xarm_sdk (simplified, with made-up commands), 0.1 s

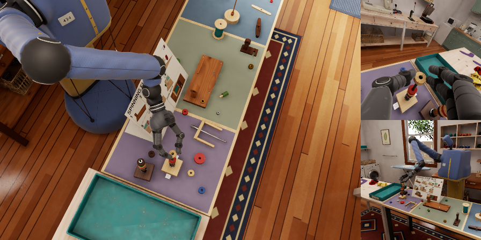R 865 -199 253, 75 -42 -51, -32 -91 27, 26, tips 0 -23 178, 15 28 178, -15 23 181. Base. Camera 1058 -457 1430, -20 30 -93, 78 62 3
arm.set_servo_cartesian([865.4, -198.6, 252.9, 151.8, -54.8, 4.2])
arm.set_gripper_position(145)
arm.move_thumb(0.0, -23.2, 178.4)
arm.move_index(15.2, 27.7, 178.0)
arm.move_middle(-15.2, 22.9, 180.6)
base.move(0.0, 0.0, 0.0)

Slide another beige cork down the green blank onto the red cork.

arm.set_servo_cartesian([865.6, -198.7, 232.3, 151.7, -54.8, 4.2])
arm.set_gripper_position(62)
arm.move_thumb(0.0, -17.0, 176.7)
arm.move_index(15.2, 27.5, 177.6)
arm.move_middle(-15.2, 11.6, 177.4)
base.move(0.0, -0.1, 0.0)
